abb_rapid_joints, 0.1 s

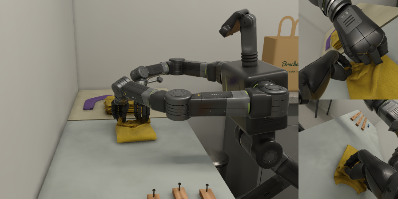R joints 93 58 -84 102 117 -67 -54, 461 -192 51, 0 1 -100, -3 100 1, 0, tips 16 44 122, 22 58 126, 4 56 125, -13 51 122, -27 53 109. L joints 94 -7 -84 47 104 -60 -38, 564 -182 51, 0 -1 -100, -7 100 -1, 1, tips 15 -42 122, 20 -57 125, 4 -58 125, -13 -53 122, -28 -54 109. Torso joints 190. Base. Camera 607 1147 587, -12 -94 -31, -99 12 1
T_ROB_R: MoveAbsJ [92.6,57.9,-84.5,101.6,116.6,-66.8,-54.1], vmax, fine, tool0;
T_ROB_R: g_MoveTo 0.0;
T_ROB_R: Set_thumb [16.0,43.8,122.3];
T_ROB_R: Set_index [22.2,57.8,125.6];
T_ROB_R: Set_middle [4.1,56.3,125.0];
T_ROB_R: Set_ring [-12.9,51.4,121.7];
T_ROB_R: Set_little [-27.4,53.0,109.1];
T_ROB_L: MoveAbsJ [94.4,-7.4,-83.9,46.9,104.2,-60.4,-37.6], vmax, fine, tool0;
T_ROB_L: g_MoveTo 1.0;
T_ROB_L: Set_thumb [15.4,-41.8,122.3];
T_ROB_L: Set_index [19.9,-57.4,125.2];
T_ROB_L: Set_middle [3.9,-58.2,125.1];
T_ROB_L: Set_ring [-13.0,-52.9,121.6];
T_ROB_L: Set_little [-27.5,-54.4,109.3];
Set_torso [189.7];
Set_base [0.0,0.0,0.0];

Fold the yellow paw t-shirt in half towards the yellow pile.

T_ROB_R: MoveAbsJ [92.3,57.8,-84.6,101.6,116.4,-66.5,-54.3], vmax, fine, tool0;
T_ROB_R: Set_thumb [17.3,60.4,115.0];
T_ROB_R: Set_index [20.5,43.6,119.9];
T_ROB_R: Set_middle [4.4,50.3,122.2];
T_ROB_R: Set_ring [-12.8,51.9,121.5];
T_ROB_L: MoveAbsJ [94.1,-7.4,-83.9,47.0,104.0,-60.2,-37.6], vmax, fine, tool0;
T_ROB_L: g_MoveTo 0.0;
T_ROB_L: Set_thumb [17.2,-59.2,114.6];
T_ROB_L: Set_index [20.5,-45.5,120.9];
T_ROB_L: Set_middle [4.3,-51.7,122.1];
T_ROB_L: Set_ring [-13.0,-52.5,121.4];
T_ROB_L: Set_little [-27.4,-54.8,109.3];
